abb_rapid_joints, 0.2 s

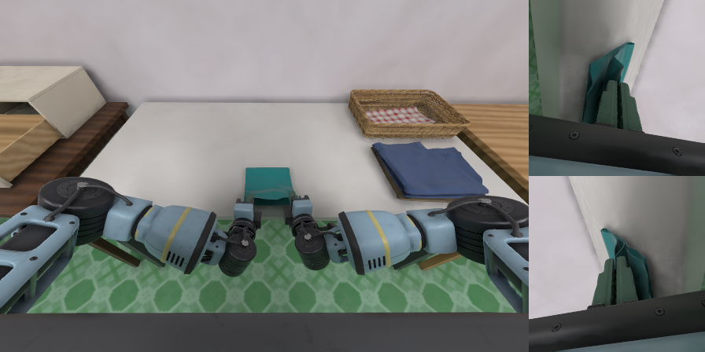R joints 91 30 -112 112 -18 -81 21, 534 -92 35, 93 10 -34, -34 0 -94, 3. L joints 96 19 -118 110 -11 -89 26, 520 45 40, 94 -7 -34, 34 0 94, 3. Torso joints 404. Base. Head 0 50. Camera 192 0 545, 64 0 -77, 0 -100 0
T_ROB_R: MoveAbsJ [90.9,29.8,-111.8,111.5,-18.2,-80.6,21.0], vmax, fine, tool0;
T_ROB_R: g_MoveTo 2.7;
T_ROB_L: MoveAbsJ [96.0,19.0,-117.9,109.6,-11.4,-89.3,26.1], vmax, fine, tool0;
T_ROB_L: g_MoveTo 2.7;
Set_torso [404.0];
Set_base [0.0,0.0,0.0];
Set_head [-0.1,49.9];

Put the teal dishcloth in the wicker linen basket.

T_ROB_R: MoveAbsJ [89.5,29.3,-112.5,110.6,-21.0,-81.9,22.1], vmax, fine, tool0;
T_ROB_R: g_MoveTo 0.0;
T_ROB_L: MoveAbsJ [96.0,18.3,-119.9,108.9,-13.5,-89.9,27.8], vmax, fine, tool0;
T_ROB_L: g_MoveTo 4.9;
